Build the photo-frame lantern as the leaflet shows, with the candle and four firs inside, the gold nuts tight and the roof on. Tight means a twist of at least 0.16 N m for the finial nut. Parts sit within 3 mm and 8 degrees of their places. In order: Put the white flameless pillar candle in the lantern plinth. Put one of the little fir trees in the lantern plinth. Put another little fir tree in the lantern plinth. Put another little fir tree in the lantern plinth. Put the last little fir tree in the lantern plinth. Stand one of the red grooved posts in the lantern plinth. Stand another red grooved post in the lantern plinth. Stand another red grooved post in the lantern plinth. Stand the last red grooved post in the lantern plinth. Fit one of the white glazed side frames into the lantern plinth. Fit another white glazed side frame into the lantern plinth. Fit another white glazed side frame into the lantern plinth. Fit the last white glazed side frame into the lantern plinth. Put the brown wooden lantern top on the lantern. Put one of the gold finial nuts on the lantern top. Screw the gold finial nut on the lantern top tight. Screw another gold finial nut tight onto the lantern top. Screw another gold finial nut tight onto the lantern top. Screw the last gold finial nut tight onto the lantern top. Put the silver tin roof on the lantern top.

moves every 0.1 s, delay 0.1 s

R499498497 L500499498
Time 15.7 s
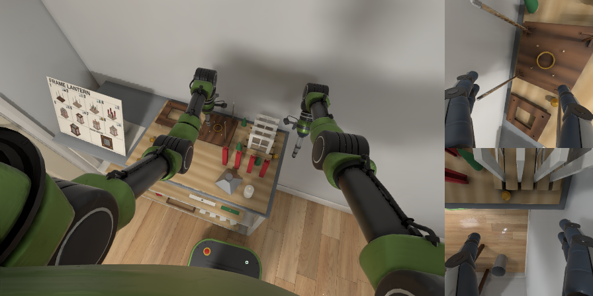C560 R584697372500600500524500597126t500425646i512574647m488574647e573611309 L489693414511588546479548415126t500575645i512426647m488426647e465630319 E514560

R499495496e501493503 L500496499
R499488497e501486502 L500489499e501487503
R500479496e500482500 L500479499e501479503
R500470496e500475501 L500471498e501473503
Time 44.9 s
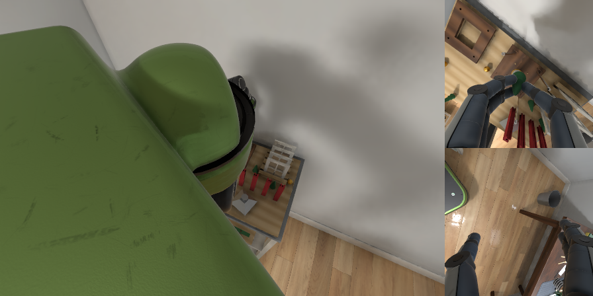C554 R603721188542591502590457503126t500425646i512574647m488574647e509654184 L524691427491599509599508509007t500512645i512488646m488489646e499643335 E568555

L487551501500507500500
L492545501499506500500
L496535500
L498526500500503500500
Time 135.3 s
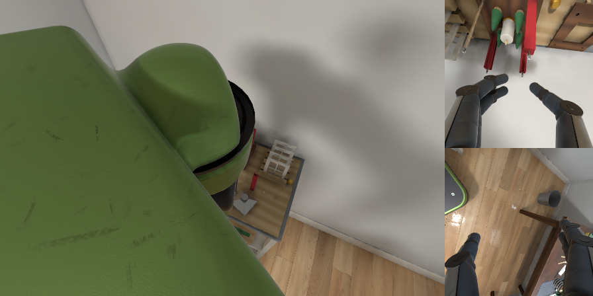C554 R603721188542591502590457503126t500425646i512574647m488574647e509654185 L504682406534564569410502543034t500526645i512475647m488475646e490656275 E568555

L541453466499500500500
L545464459499500500500
L547477453498500500500
L547489449498500500500
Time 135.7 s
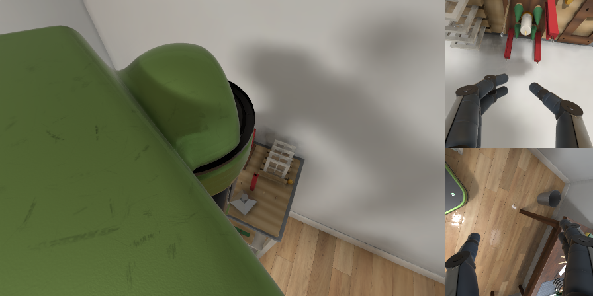C554 R603721188542591502590458503126t500425646i512574647m488574647e509654185 L517668396534565568410502543034t500526645i512475647m488475646e487655272 E568555

L545503447498500500500
L542515446498499500500
L537528447
L530539450
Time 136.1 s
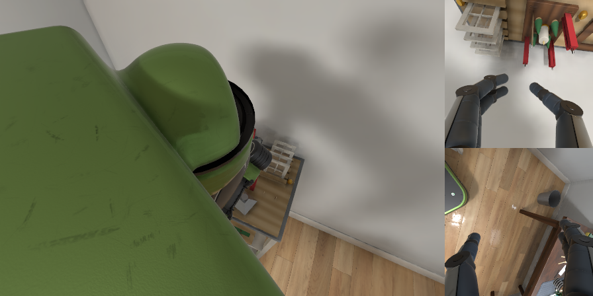C554 R603721188542591502590458503126t500425646i512574647m488574647e509654185 L531668379533566567409502542034t500526645i512475647m488475646e478654270 E568555

L523549455
L515556460500501499500
L509558467501501499500
L505556474
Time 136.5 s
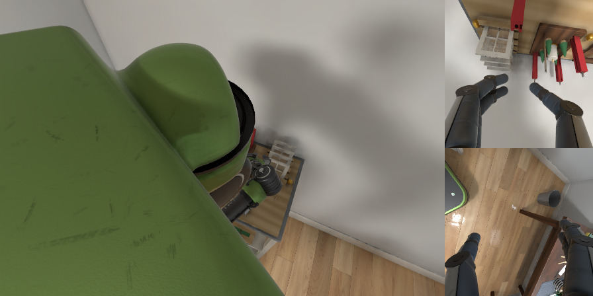C554 R603721188542591502590458503126t500425646i512574647m488574647e509654185 L539683365533566567409503541034t500526645i512475647m488475646e468652270 E568555

L502550482501501499500
L501543489501501498500
L500532494
L499519497
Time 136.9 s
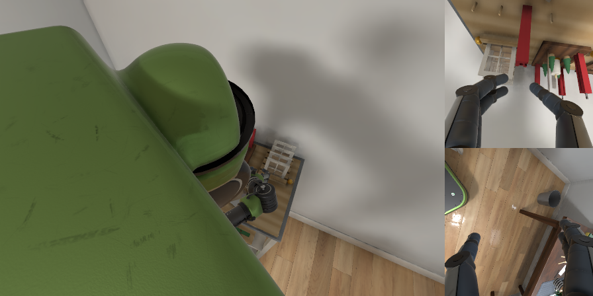C554 R603721188542591502590458503126t500425646i512574647m488574647e509654185 L540699360534565568409503542034t500526645i512475647m488475646e463651271 E568555

L499509498
hold
hold
hold
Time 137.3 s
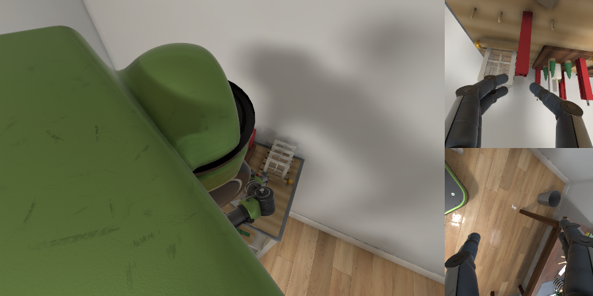C554 R603721188542591502590458503126t500425646i512574647m488574647e509654185 L540702359535564568410504542034t500526645i512475647m488475646e463651271 E568555

L499503501500501501500
L499508502
L499516502
L499522501
L500525500
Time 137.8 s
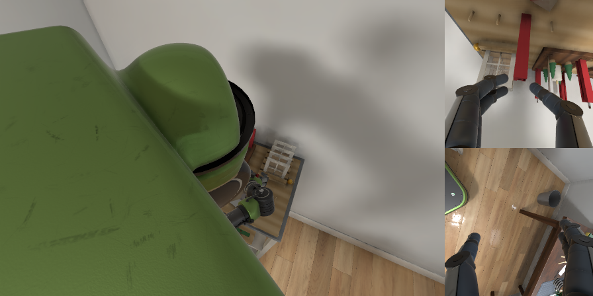C554 R603721188542591502590458503126t500425646i512574647m488574647e509654185 L539705360535565568410503543034t500526645i512475647m488475646e463651271 E568555

L500525500
L500521500
L499517500
L499511500
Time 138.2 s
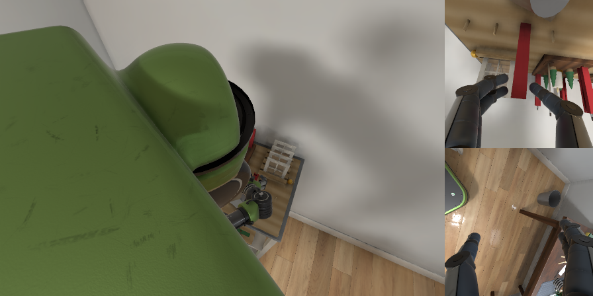C554 R603721188542591502590458503126t500425646i512574647m488574647e509654185 L540713360535565568410503543034t500526645i512475647m488475646e465651272 E568555

hold
hold
Lt500496500i500504500m500504500
Li500505500
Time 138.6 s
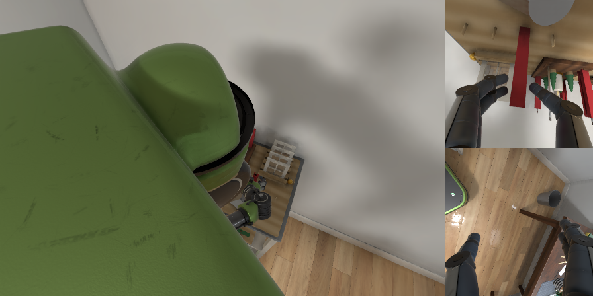C554 R603721188542591502590458503126t500425646i512574647m488574647e509654185 L539715360535565568410503543034t500526645i512475647m488475646e466652272 E568555

Lt500496500i500505500m500504500
Lt500496500i500505500m500504500
Lt500496500i500505500m500504500
Lt500496500i500505500m500504500
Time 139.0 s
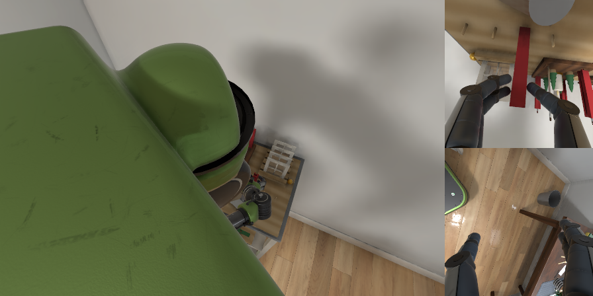C554 R603721188542591502590458503126t500425646i512574647m488574647e509654185 L539715360535565568410503543024t500521645i512480647m488480646e466652272 E568555

Lt500496500i500505500m500504500
Lt500496500i500505500m500504500
Lt500499500i500501500m500501500
Lt500495498i500504498m500504499
Lt500489495i500508496m500507497
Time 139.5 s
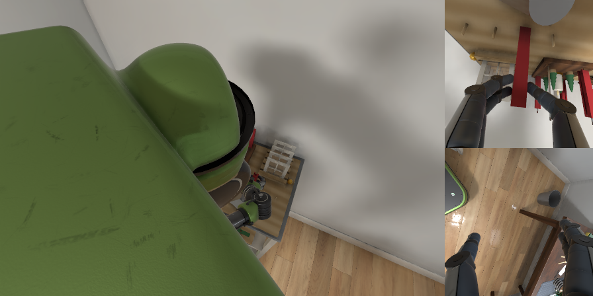C554 R603721188542591502590458503126t500425646i512574647m488574647e509654185 L539715360535565568410503543018t500519646i512484647m488483647e466652272 E568555

Lt500486494i500511495m500510496
Li500511496
Lm500510496
hold
L499494499t500489496m500509497
L499485499t500490496i500510497
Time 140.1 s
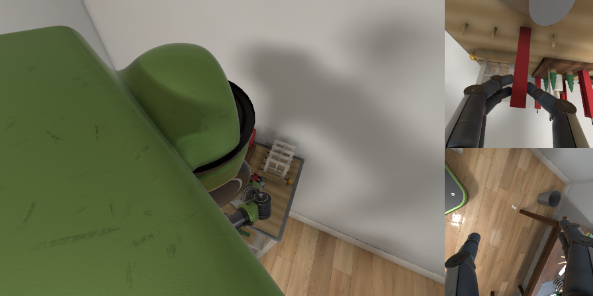C554 R603721188542591502590458503126t500425646i512574647m488574647e509654185 L539715360535565568410503543015t500517644i512484646m488484646e466652272 E568555

L500473500
L500461500t500490497i500509497m500508497
L500450504
L500440510499500500500
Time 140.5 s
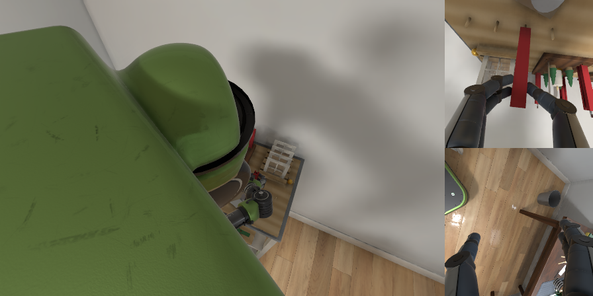C554 R603721188542591502590458503126t500425646i512574647m488574647e509654185 L539708360535565568410503543016t500517644i512484646m488484646e464651271 E568555

L500435519t500491497
L498434527498500501500
L494437536
L489443543
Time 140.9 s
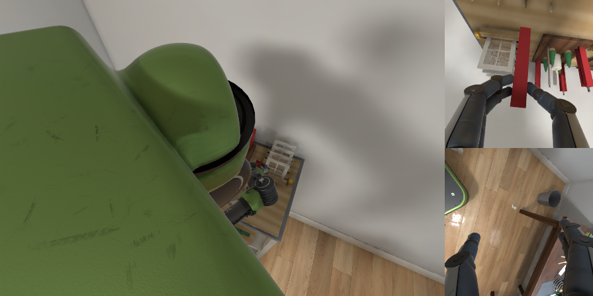C554 R603721188542591502590457503126t500425646i512574647m488574647e509654185 L540689364535566567410504543016t500517645i512484646m488484646e466651269 E568555

L484451549501499500500
L480459552
L479467552502499500500
L480475548
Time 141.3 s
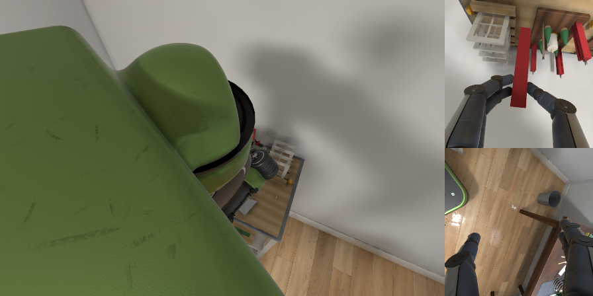C554 R603721188542591502590458503126t500425646i512574647m488574647e509654185 L536673379534567566410504543016t500517645i512484646m488484646e477654271 E568555

L483483541502499500500
L486491534
L489495524
hold
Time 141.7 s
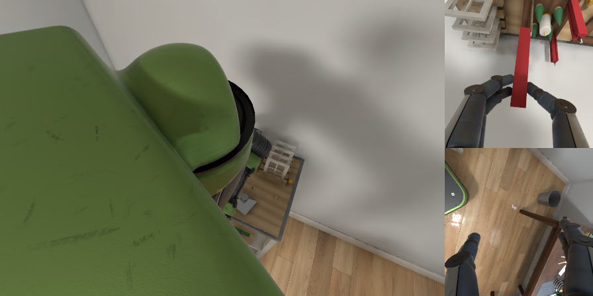C554 R603721188542591502590458503126t500425646i512574647m488574647e509654185 L530667393534566567410503543016t500517645i512484646m488484646e485656277 E568555

L496499505
hold
hold
hold
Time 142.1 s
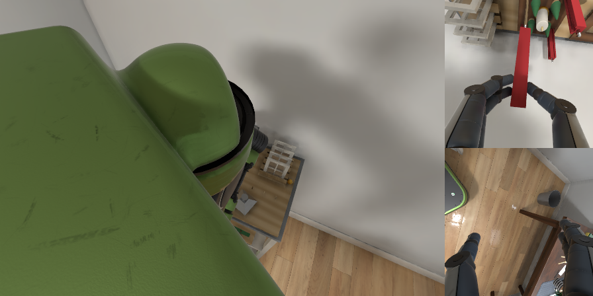C554 R603721188542591502590458503126t500425646i512574647m488574647e509654185 L529666396534565568409503542016t500517645i512484646m488484646e487656279 E568555

L499501498501500499500
L499503497
L499504497
L499505498
L499505499
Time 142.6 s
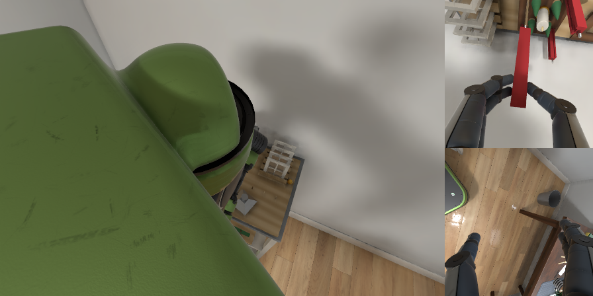C554 R603721188542591502590458503126t500425646i512574647m488574647e509654185 L529667396534564568409503542016t500517645i512484646m488484646e486656278 E568555

L499505499
L499506499
L499508499
L499508499
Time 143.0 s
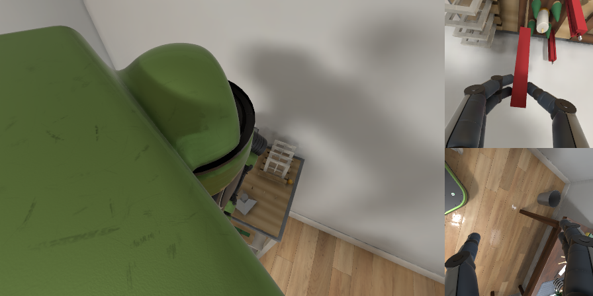C554 R603721188542591502590458503126t500425646i512574647m488574647e509654185 L529669396534564568409503542016t500517645i512484646m488484646e486656277 E568555

L499507499
L499504500
hold
hold
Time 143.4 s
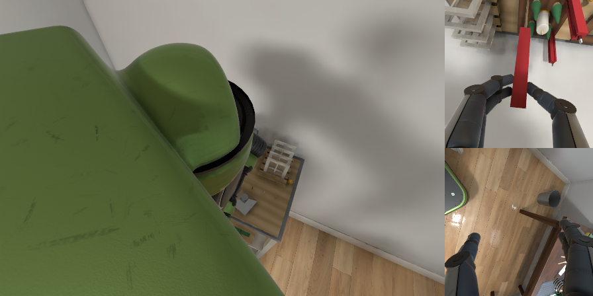C554 R603721188542591502590458503126t500425646i512574647m488574647e509654185 L529671396534564569409503542016t500517645i512485646m488484646e486656277 E568555

hold
L500500500
L500498500499500501500
hold
hold
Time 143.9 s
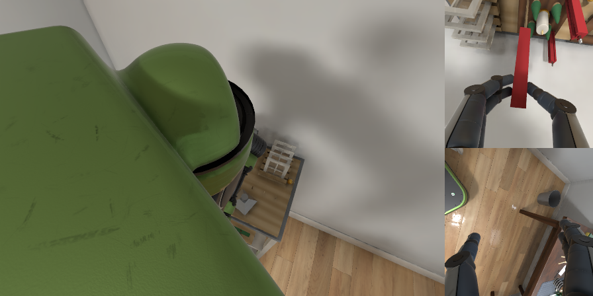C554 R603721188542591502590458503126t500425646i512574647m488574647e509654185 L529671396534564569409503542016t500517645i512485646m488484646e486656277 E568555

L499500500
L499501500
L499503499
L499504499
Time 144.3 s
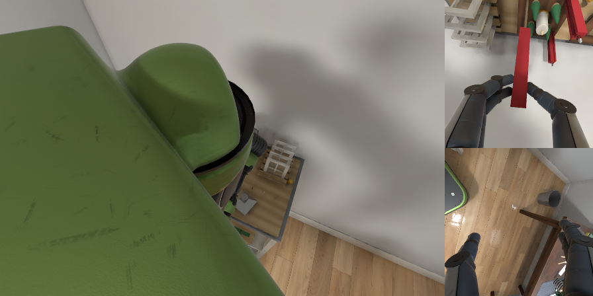C554 R603721188542591502590458503126t500425646i512574647m488574647e509654185 L529671396534565568409503542016t500517645i512485646m488484646e486656277 E568555

hold
hold
hold
hold
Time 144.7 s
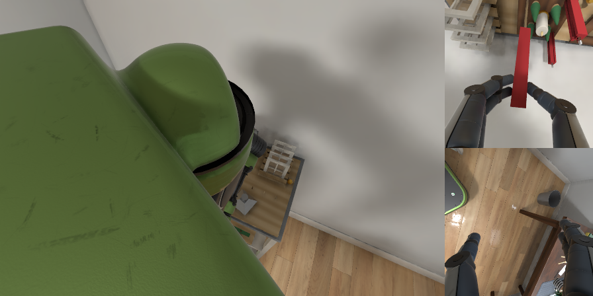C554 R603721188542591502590458503126t500425646i512574647m488574647e509654185 L529672396534565568409503542016t500517645i512485646m488484646e486656277 E568555

L499510499
L499522499501500500500
L499538499501499499500
L500547499
L499553499
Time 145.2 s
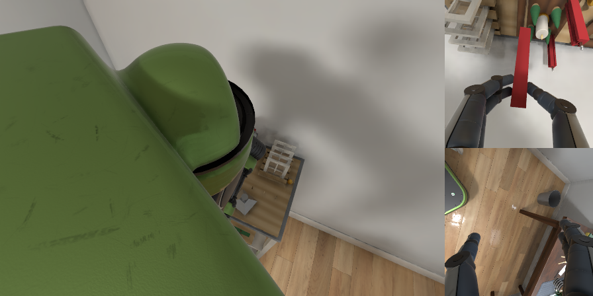C554 R603721188542591502590458503126t500425646i512574647m488574647e509654185 L529677396534565569409502542016t500517645i512485646m488484646e485656276 E568555

L500554499
L499550500
L499545500
L498539501
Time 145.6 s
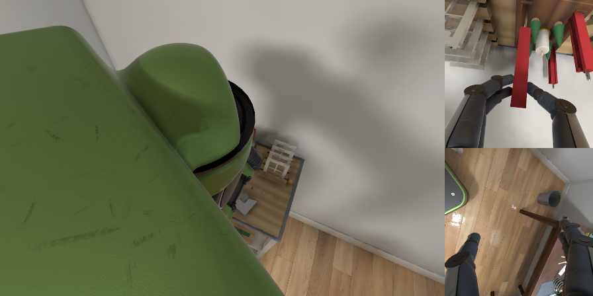C554 R603721188542591502590458503126t500425646i512574647m488574647e509654185 L529694396534564569409503542016t500517645i512485646m488484646e484656274 E568555

L498533500
L499527500
L499521500
L499515500
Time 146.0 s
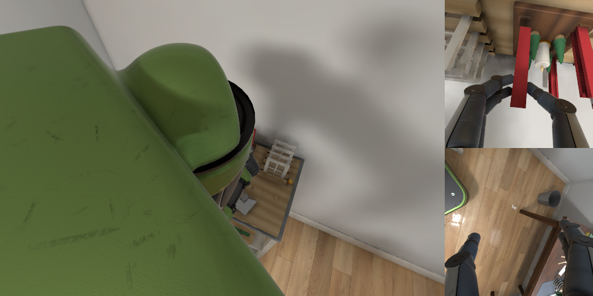C554 R603721188542591502590458503126t500425646i512574647m488574647e509654185 L528705396534564569409503542016t500517645i512485646m488484646e485656276 E568555

L499510500
L499507499
L500506499
L500505498
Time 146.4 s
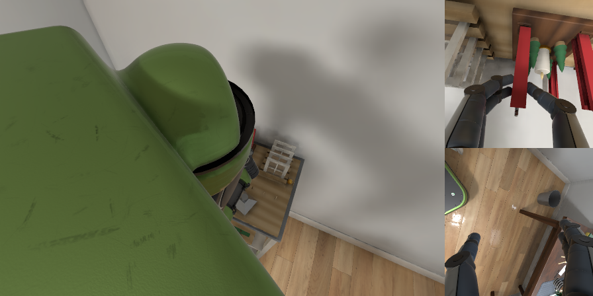C554 R602721188542591502590458503126t500425646i512574647m488574647e509654185 L528709396534564569409503542016t500517645i512485646m488484646e485656276 E568555

L500504498
L500502498
hold
hold
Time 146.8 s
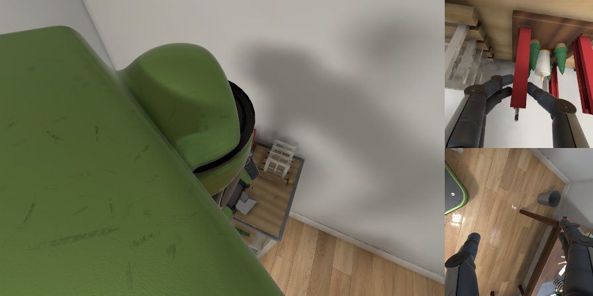C554 R603721188542591502590458503126t500425646i512574647m488574647e509654185 L529711396534564569409503542016t500517645i512485646m488484646e485656276 E568555

hold
Lt500493498i500506498m500505499
Lt500498499i500502499m500502499
Lt500501500i500499500m500499500
Lt500502500i500498500m500498500
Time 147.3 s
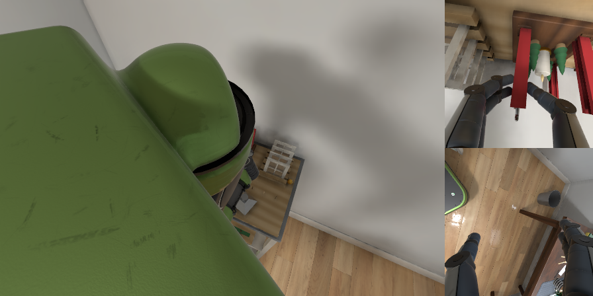C554 R603721188542591502590458503126t500425646i512574647m488574647e509654185 L529711396534564569409503542017t500518645i512484646m488483646e485656276 E568555

Lt500503500i500497500m500497500
Lt500504500i500496500m500496500
Lt500507500i500492500m500494500
Lm500494500
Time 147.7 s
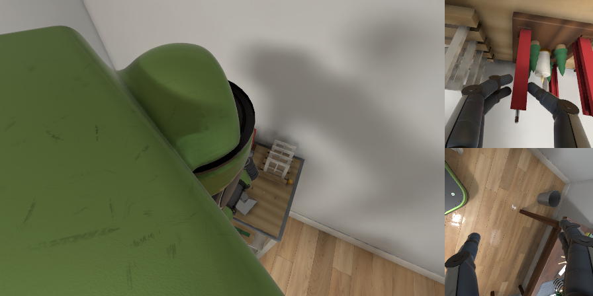C554 R603721188542591502590458503126t500425646i512574647m488574647e509654185 L529711396534564569409503542024t500522645i512481646m488480646e485656276 E568555

hold
hold
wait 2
L499498499
L499490499
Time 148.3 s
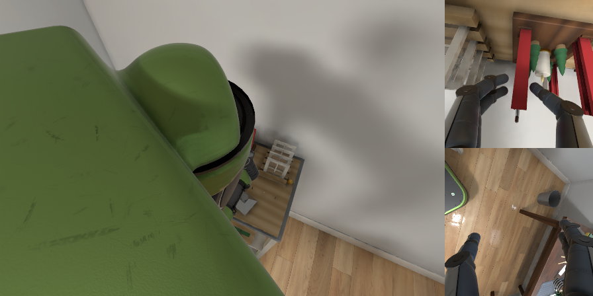C554 R603721188542591502590458503126t500425646i512574647m488574647e509654185 L529711396534564569409503542035t500527645i512475646m488475646e485656276 E568555

L499479499
L499469500499503501500
L498464500497507503500m500499500
L497465501494515505500t500497500i500503500m500502500
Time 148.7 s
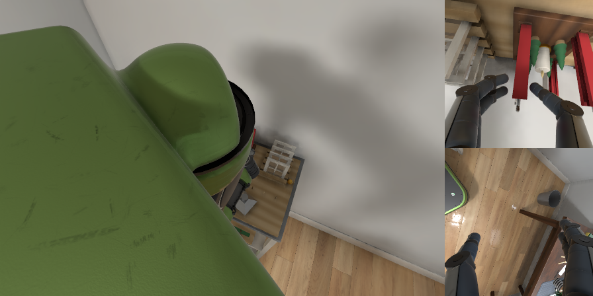C554 R603721188542591502590458503126t500425646i512574647m488574647e509654185 L529706395534564569409503542035t500527645i512475646m488475646e485656275 E568555

L499468500492522508500i500502500
L508471497491529510500m500502500
L520475493490535512500t500498500i500502500m500502500
L534481488490539514500m500501500
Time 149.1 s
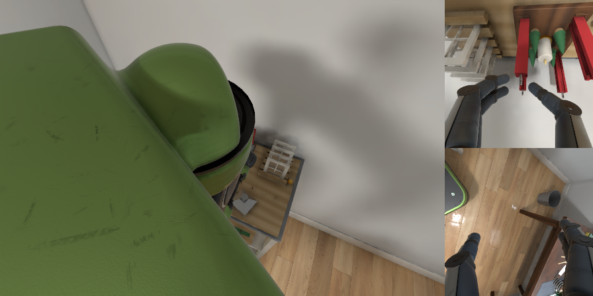C554 R603721188542591502590458503126t500425646i512574647m488574647e509654185 L529696395541572556419501559030t500524645i512477646m488476646e486656275 E568555

L545488483490542516500t500495499i500504499m500503500
L551495481491543517500t500501500i500501500m500499500
L553501480493543518500t500497500i500503500m500502500
L553506479495543519500m500502501
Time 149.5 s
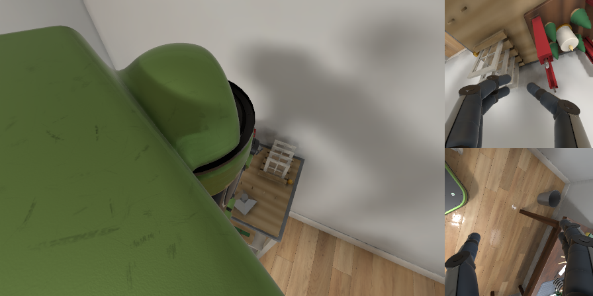C554 R603721188542591502590457503126t500425646i512574647m488574647e509654185 L541692390547584528451498587025t500521645i512479646m488478646e489657281 E568555

L552510479497543519500t500499500i500501500m500501500
L549514480499543519500t500495498i500504499m500505499
L546516481501543519500t500499500i500501500m500501500
L538518484503542518500t500496499i500503499m500504499
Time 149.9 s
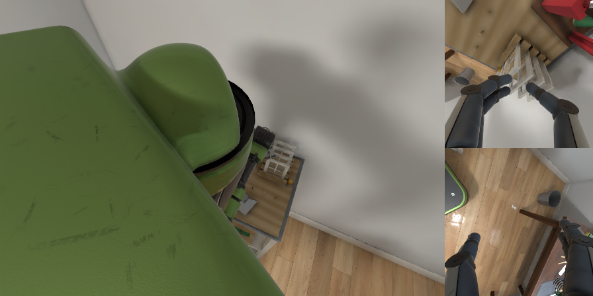C554 R602721188542591502590458503126t500425646i512574647m488574647e509654185 L558695383535593505496497600022t500520645i512481646m488480646e494657291 E568555

L530518487504539517500t500501502i500499501m500500501
L518513492504528512500t500499500i500502500m500502500
L509507495t500502501i500498501m500499501
Li500499500
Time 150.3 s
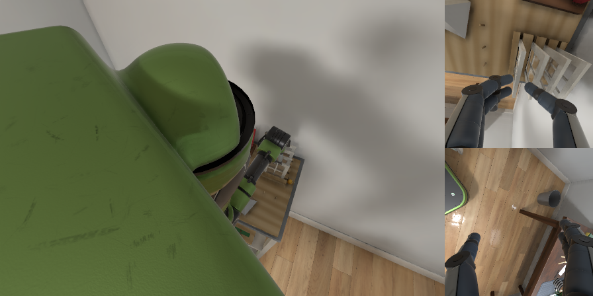C554 R602721188542591502590458503126t500425646i512574647m488574647e509654185 L568701379517599497538497592019t500518645i512482646m488482646e499656297 E568555

L500500499500502500500
hold
hold
hold
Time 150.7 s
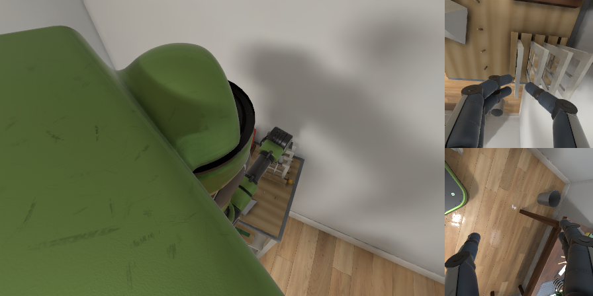C554 R602721188542591502590458503126t500425646i512574647m488574647e509654185 L569702379515599497543497590021t500519645i512481646m488481647e500656298 E568555

L498503499
L497507498
L497513498
L498517498501500500500
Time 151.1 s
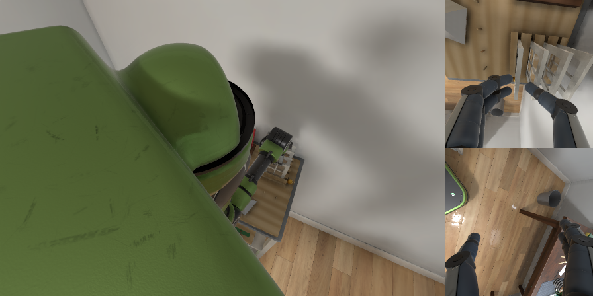C554 R602721188542591502590458503126t500425646i512574647m488574647e509654185 L569703379515599497543497590021t500519645i512481646m488481647e499656297 E568555

L499517499
L499515499
L499509499
hold
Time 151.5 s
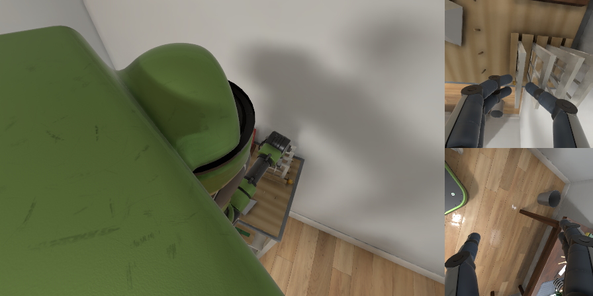C554 R602721188542591502590458503126t500425646i512574647m488574647e509654185 L568708379514599497543496590021t500519645i512481646m488481647e499656297 E568555

L499501499
Lt500496500i500504500m500505500
hold
Lt500495500i500504500m500506500
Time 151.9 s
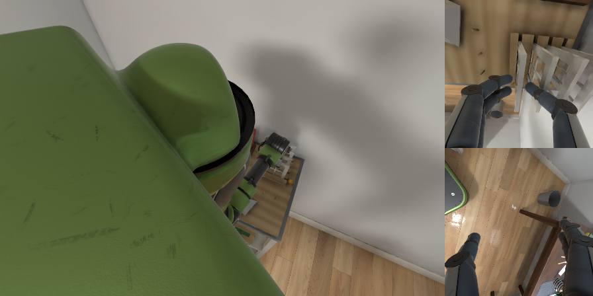C554 R602721188542591502590458503126t500425646i512574647m488574647e509654185 L568709378514599497543496590020t500519645i512482646m488482647e499656296 E568555

Lt500495500i500504500m500506500
Lt500495500i500504500m500506500
Lt500495500i500504500m500506500
Lt500495500i500505500m500506499
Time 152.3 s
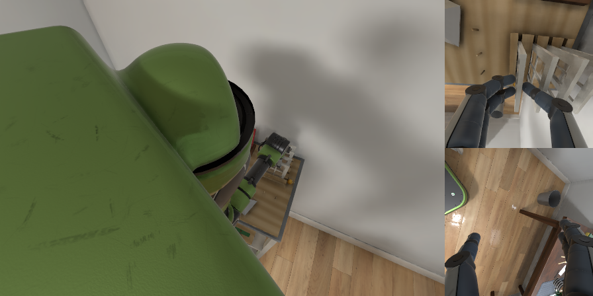C554 R602721188542591502590458503126t500425646i512574647m488574647e509654185 L568709378514599497543496590008t500513645i512487646m488489647e499656297 E568555

Lt500501500i500505500m500501499
Li500502500
Lt500493497i500503498m500507497
Lt500485494i500506497m500511496
Lt500481491i500510495m500514494
